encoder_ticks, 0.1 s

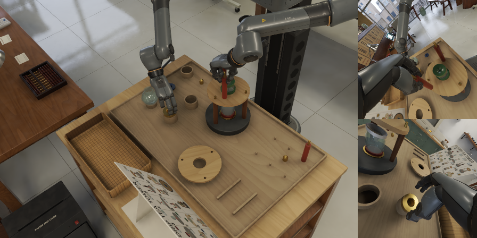R joints 73 29 -92 69 109 -31 -35, 615 39 100, 1 2 -100, 25 97 2, 71, tips 17 3 124, 28 91 125, 6 90 125, -13 40 67. L joints 70 96 -72 121 126 -52 -50, 482 241 309, 0 1 -100, -21 98 1, 11, tips 16 -33 123, 25 -61 124, 6 -59 124, -14 -43 56. Torso joints 774. Base. Camera 1092 943 1173, -33 -57 -75, -81 58 -9
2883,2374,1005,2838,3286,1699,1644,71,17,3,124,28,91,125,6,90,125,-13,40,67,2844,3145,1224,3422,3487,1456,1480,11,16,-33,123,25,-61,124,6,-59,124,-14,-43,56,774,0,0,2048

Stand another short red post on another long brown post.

2884,2374,1004,2838,3285,1700,1646,72,17,3,124,27,91,125,6,91,125,-13,41,66,2849,3101,1218,3437,3422,1497,1575,0,20,-57,113,24,-47,119,6,-48,118,-13,-43,56,774,0,0,2048
